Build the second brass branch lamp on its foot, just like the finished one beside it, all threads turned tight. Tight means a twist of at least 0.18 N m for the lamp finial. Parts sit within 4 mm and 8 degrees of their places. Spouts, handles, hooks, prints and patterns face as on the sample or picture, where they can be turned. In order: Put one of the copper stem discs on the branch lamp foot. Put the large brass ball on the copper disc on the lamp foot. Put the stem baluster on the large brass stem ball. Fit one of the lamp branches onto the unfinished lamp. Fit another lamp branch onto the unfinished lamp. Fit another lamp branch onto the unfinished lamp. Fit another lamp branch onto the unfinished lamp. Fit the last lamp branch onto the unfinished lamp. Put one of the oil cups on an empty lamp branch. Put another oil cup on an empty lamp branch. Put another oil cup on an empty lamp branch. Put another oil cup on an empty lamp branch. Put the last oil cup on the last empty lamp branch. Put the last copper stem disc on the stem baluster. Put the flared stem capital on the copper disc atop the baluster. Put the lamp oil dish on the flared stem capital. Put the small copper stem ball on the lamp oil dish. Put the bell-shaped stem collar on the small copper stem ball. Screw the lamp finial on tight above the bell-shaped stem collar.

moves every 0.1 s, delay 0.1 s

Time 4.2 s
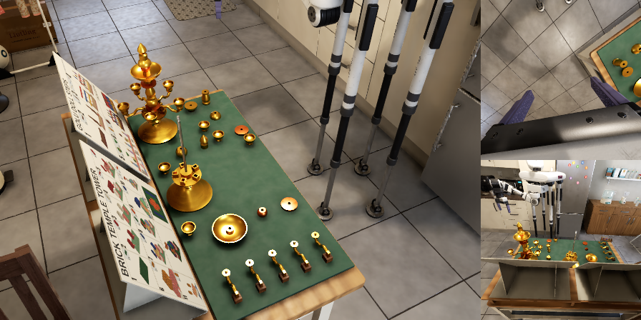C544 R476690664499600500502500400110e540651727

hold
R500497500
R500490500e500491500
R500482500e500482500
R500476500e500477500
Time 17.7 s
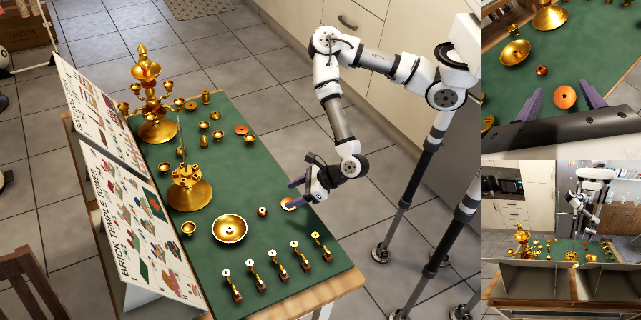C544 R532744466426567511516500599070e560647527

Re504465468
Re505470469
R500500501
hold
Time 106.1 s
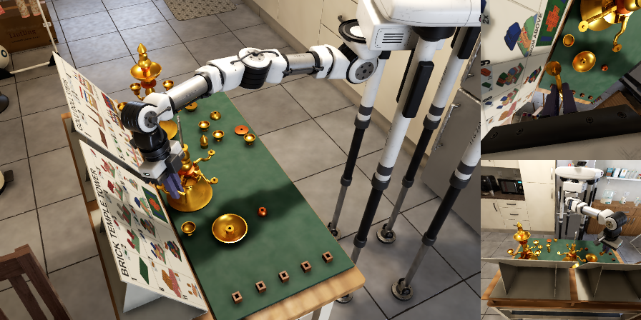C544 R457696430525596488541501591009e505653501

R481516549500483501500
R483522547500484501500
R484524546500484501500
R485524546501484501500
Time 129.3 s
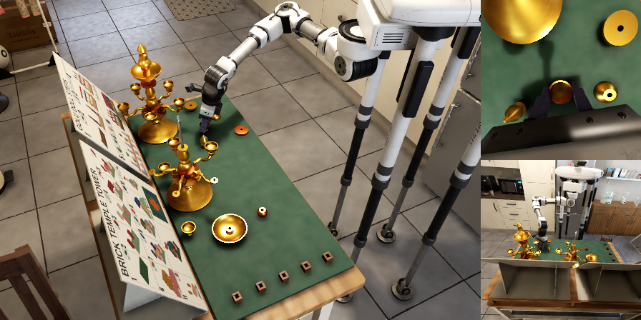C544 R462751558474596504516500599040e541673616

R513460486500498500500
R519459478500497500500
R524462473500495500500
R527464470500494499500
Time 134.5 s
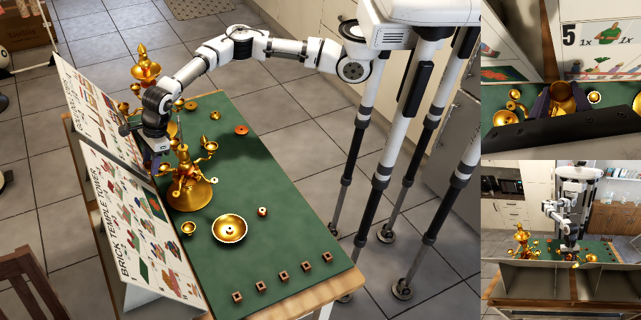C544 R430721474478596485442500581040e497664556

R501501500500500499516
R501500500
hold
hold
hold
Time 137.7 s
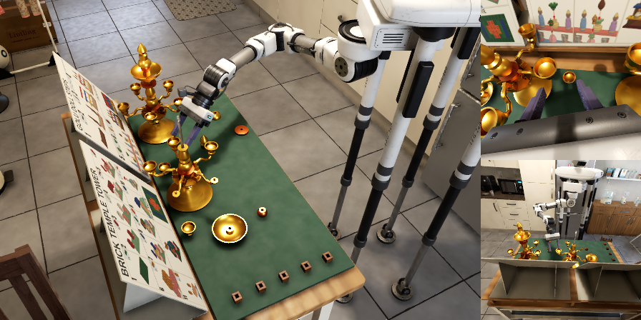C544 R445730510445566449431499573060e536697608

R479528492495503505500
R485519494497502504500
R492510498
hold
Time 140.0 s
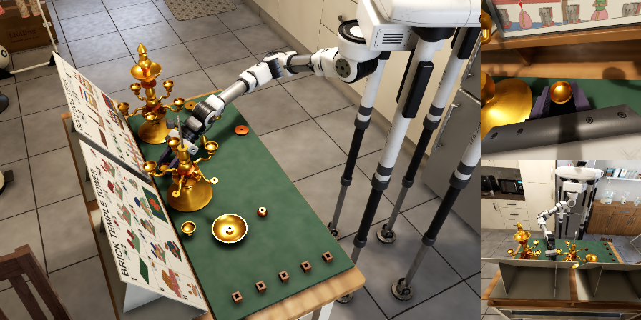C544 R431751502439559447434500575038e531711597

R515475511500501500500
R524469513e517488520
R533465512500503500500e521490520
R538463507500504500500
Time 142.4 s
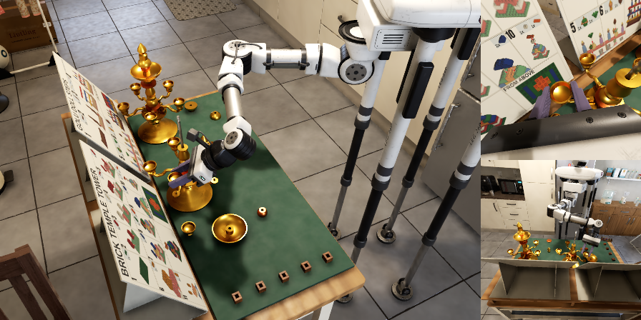C544 R449712453419558505506500600038e495670542

R500512499500501500500e499500497
Re500499499
R500501500
hold
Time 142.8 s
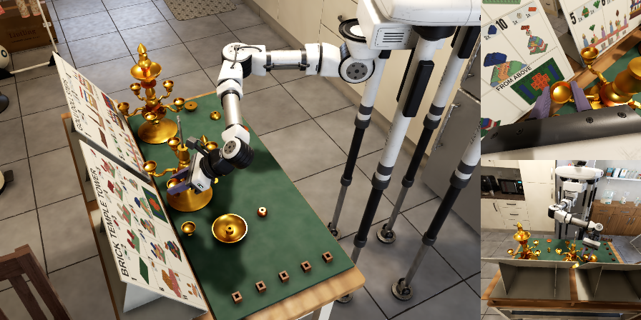C544 R448716453419558506507500600038e495671540

R500500500
R500503500
R500507500
R500509500
R500509500
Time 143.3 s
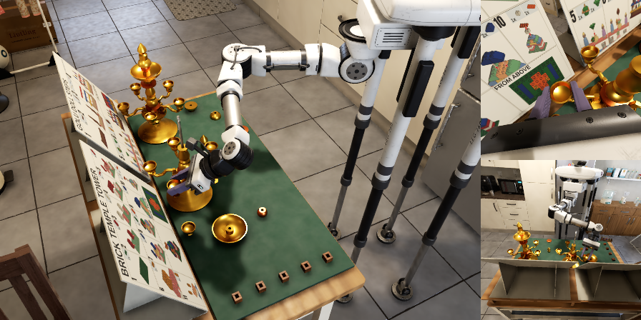C544 R448718453419558506507500600038e495672539

hold
hold
R500501501
hold
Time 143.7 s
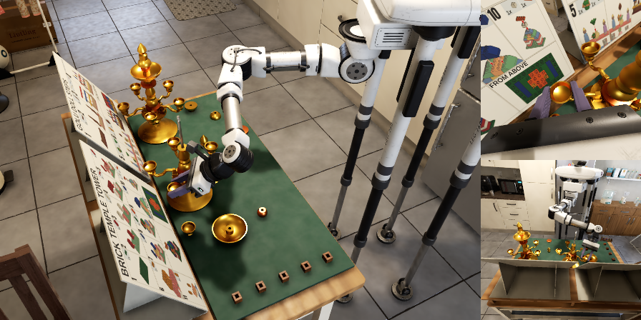C544 R448719453419558506507500600038e495673539

R500501501500500500518
R500500501
hold
hold
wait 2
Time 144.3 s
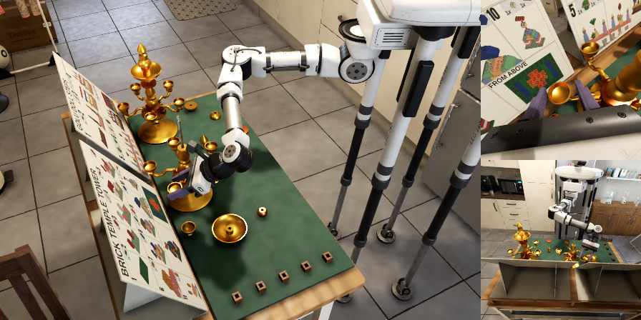C544 R448720453419558506507500600056e495673540

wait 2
R500490499
R501479500500499499504
R509468503500498498500
R518462507500496496500
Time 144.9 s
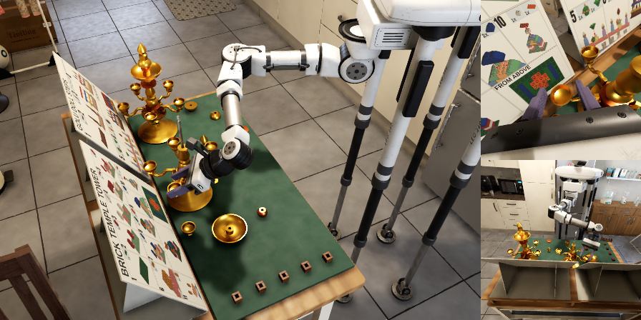C544 R449714453419559505506500600057e495669541

R527461511500494494500
R533465512500493493500
R537479507500491491500
R535496500500489490500
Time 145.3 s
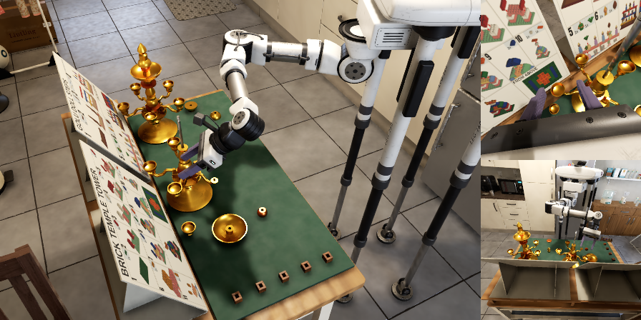C544 R459700457424565499499500600060e496663548

R525522491501490490500
R512542484501491491500
R500551480502492491500
R490551480502492492500
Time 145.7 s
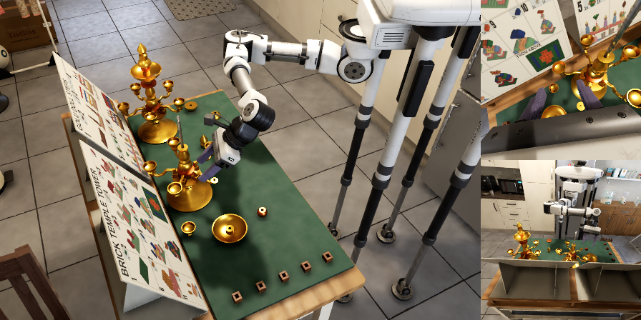C544 R470709453436576488483500598060e496670549

R484549481501492492500
R480547482501492493500
R479545483502492493500
R480541485502492494500
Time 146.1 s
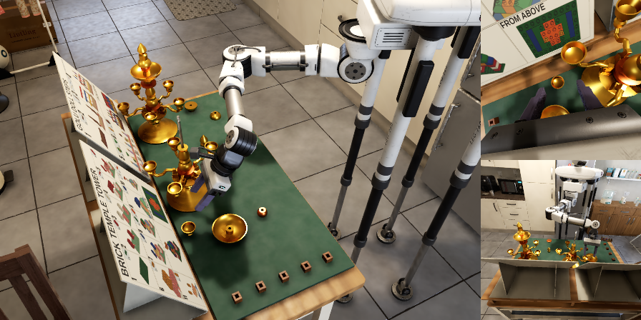C544 R463730445446583484471500596060e496679544

R485531488501494495500
R490520492500496497500
R494509496500498499500
R498503499
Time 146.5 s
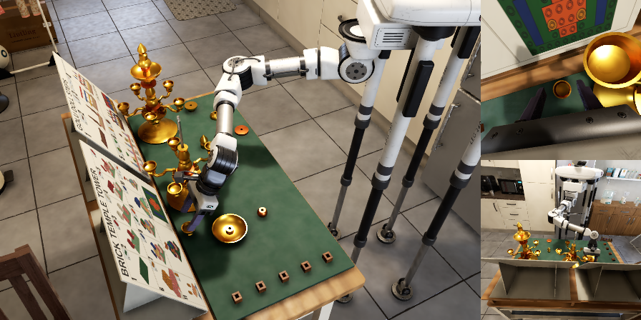C544 R457741440453586482464500593060e496683541

hold
hold
R500505500
R500511500
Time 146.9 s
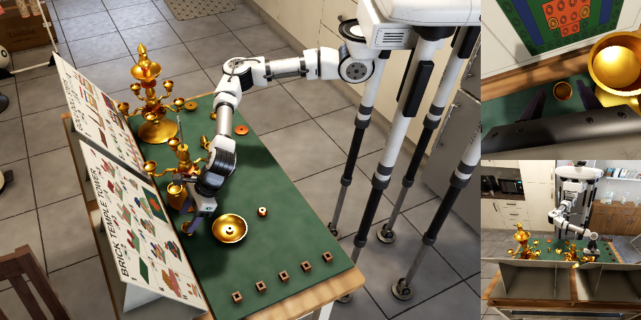C544 R457743440453586482464500593060e496684541

R500517499
R500518499
R500516500
R500511501500500500460
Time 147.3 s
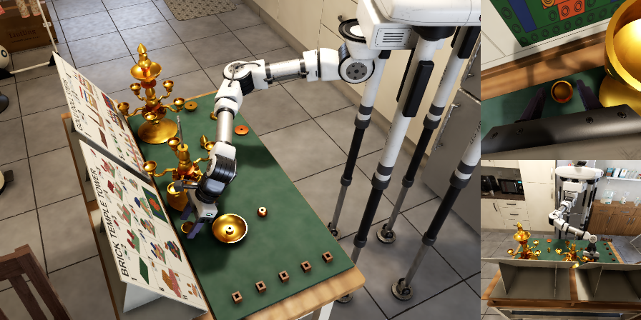C544 R457750440453586482464500593060e497688540

R500506500500500500460
R500503500500500500460
hold
hold
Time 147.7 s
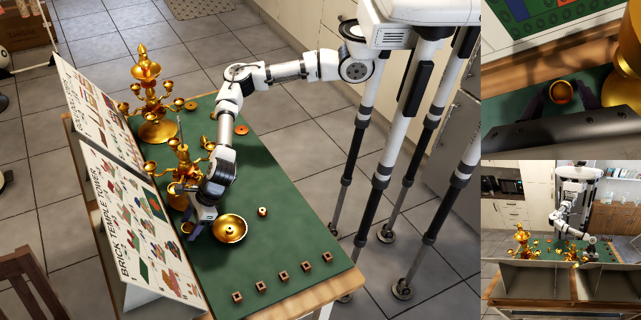C544 R457752440453586482464500593044e497689540

R500500500500500500460
R500500500500500500490
R500500500500500500490
R500500500500500500490
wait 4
R500491500
R501481501e498488503
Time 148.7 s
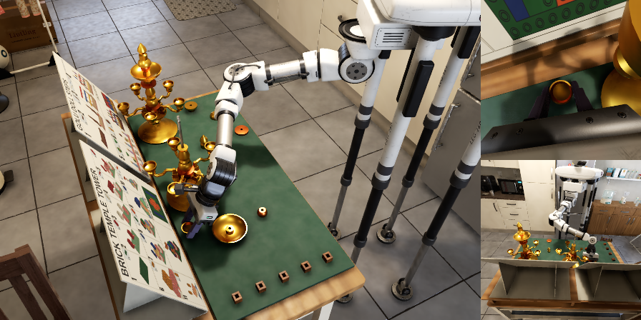C544 R457751440453586482464500593040e497689540

R504469505500497500500e497481510
R508462510500494500500e498479519
R514459516500491500500e500479528
R518459521500488500500e502477532
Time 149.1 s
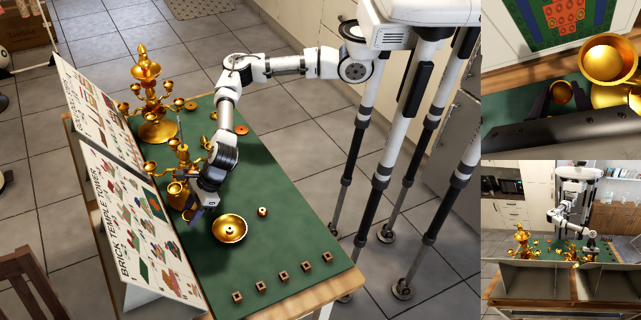C544 R459738443454586479458500591040e496682544

R519460523500487499500e505479537
R520461523500486499500
R520462524500486500500
R521467525501486500500
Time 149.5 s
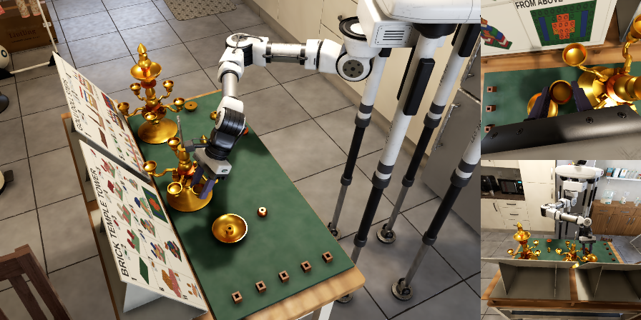C544 R469719454459586469439500580040e499671563

R521479525500488500500
R519494523500490499500
R513507515500494499500
R506512507500497500500
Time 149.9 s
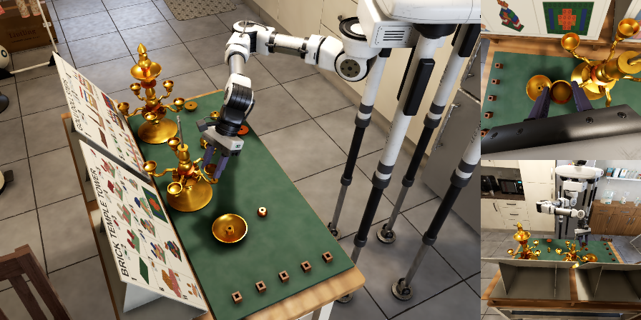C544 R476714464465586464429500570040e503670575

R502510501
R500504500
hold
hold
R499503500
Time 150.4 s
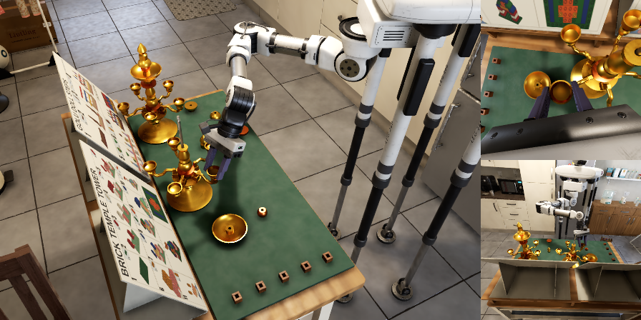C544 R477717464465586464428500569040e504671576

R499506501
R499509501
R500509501
R499506501
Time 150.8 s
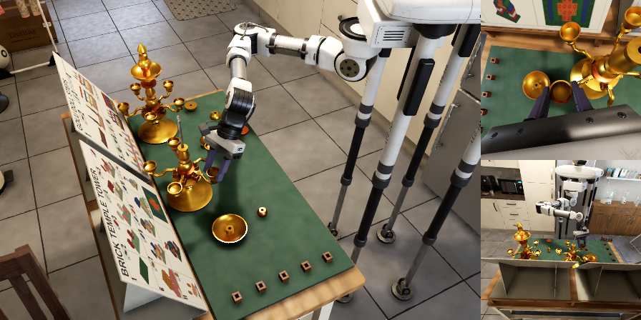C544 R477720464465586463428500569040e504673576

R499502500
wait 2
R499501500500500500516
hold
R499500501
hold
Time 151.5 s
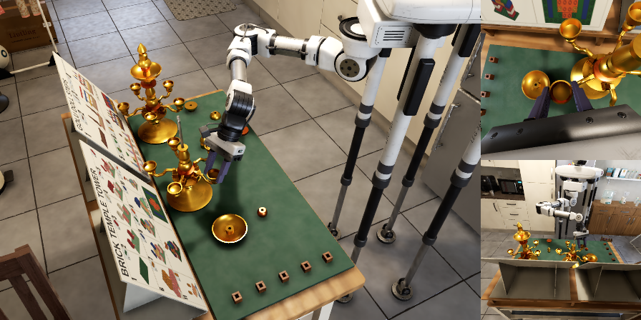C544 R477721464465586463428500569040e504673576

hold
hold
hold
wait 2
R500490500
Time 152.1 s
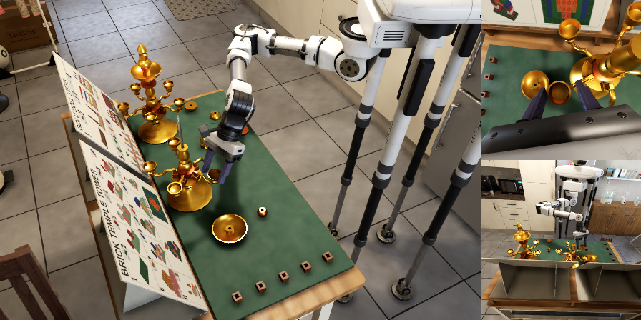C544 R476721464465586463428500569056e504673576

R501479502500500500514
R503470511
R505466523500501500500
R508471536e519491533
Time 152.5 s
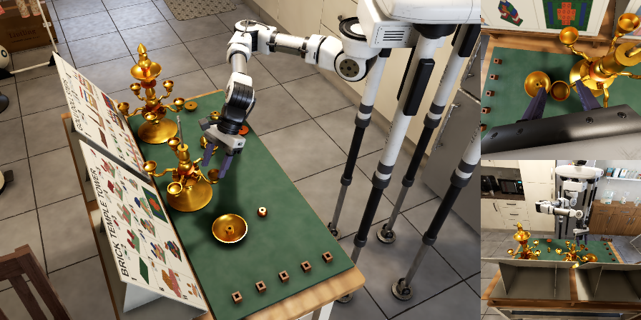C544 R477713466465586463428500569056e505669578

R511484545500501500500e526500540
R511503548500502501500
R510518547
R511527546499501500500
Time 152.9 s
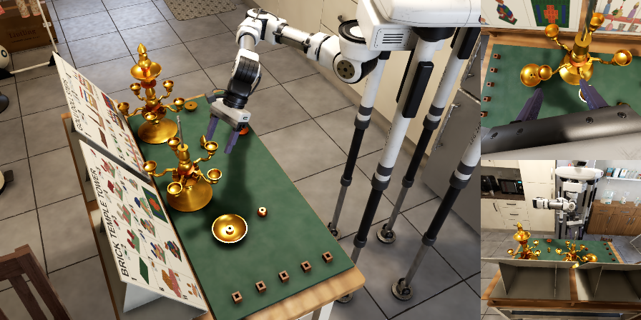C544 R481707486463586464430499571070e519670599

R511528546499501500500
R511529546
R511529545500502500500
R511529545
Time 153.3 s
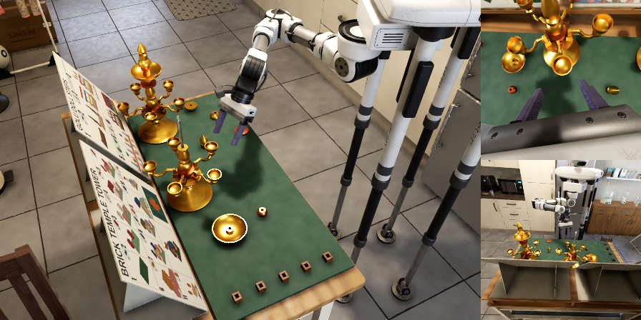C544 R486719506462585464431500572070e539680615

R510528546500501501500
R510528546500501501500
R511527546500502500500
R511526547500502500500
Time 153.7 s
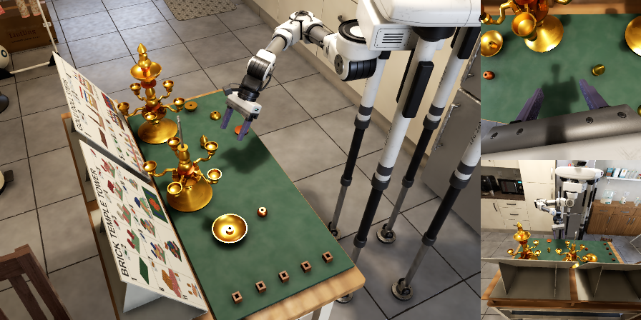C544 R489730523460584464432499573070e558685623

R511524548
R511522546499501500500
R510519542
R507514533500501500500
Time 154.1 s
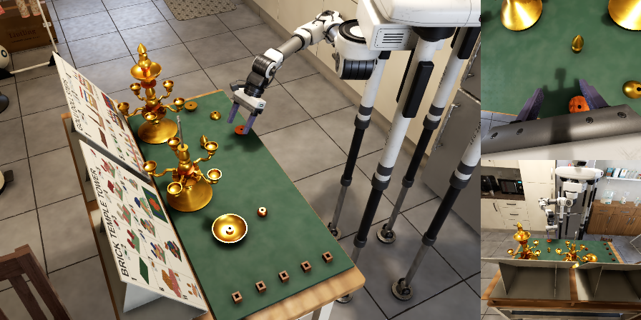C544 R495742546459584464434500575070e589687627

R505509523
R503504511
R501501504
hold
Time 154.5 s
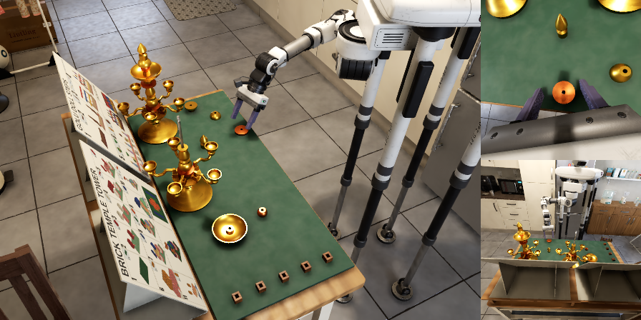C544 R496745554459584464434500575070e595686626

hold
R500506499
R500512499
R500517500
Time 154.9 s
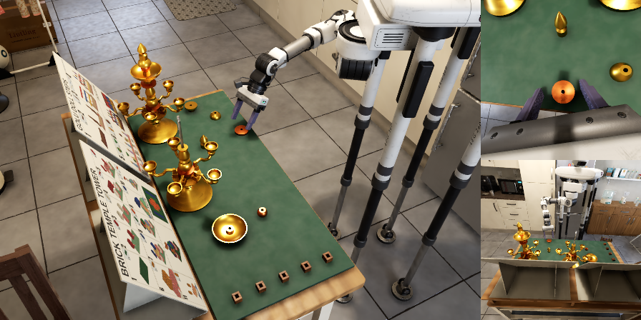C544 R496747554459584465434500575070e594687626

R500518500
R500515500
R500511500500500500460
R500506500500500500460
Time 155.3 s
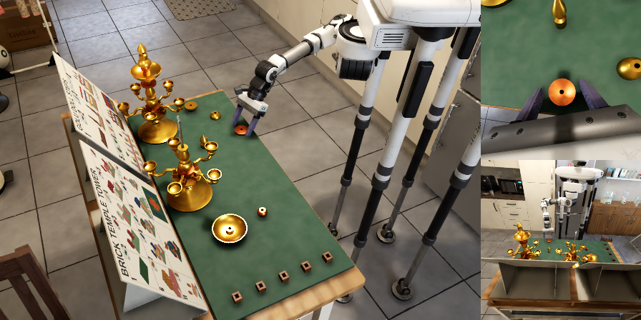C544 R496754554459584465434500575070e594691625

R500503500500500500460
hold
R500500500500500500460
R500500500500500500460
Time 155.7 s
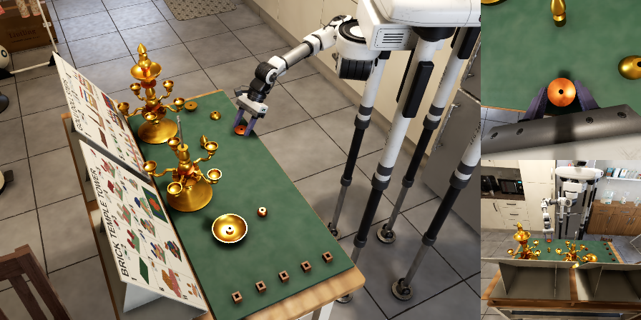C544 R496754554459584465434500575052e594691625

R500500500500500500490
R500500500500500500490
R500500500500500500490
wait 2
R500490499
R499479497
R495468490500501500500
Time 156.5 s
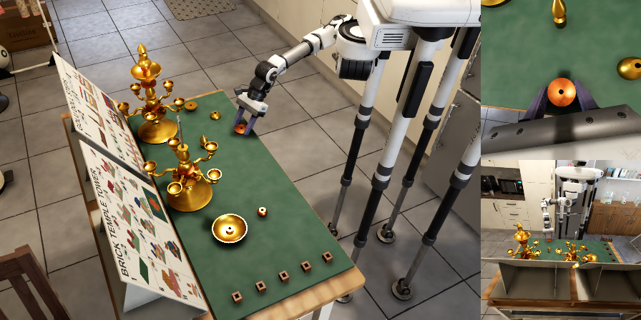C544 R496752554459584465434500575051e594690626

R490461483500502500500
R485459474500503501500
R482461469500503501500
R481461467500503500500
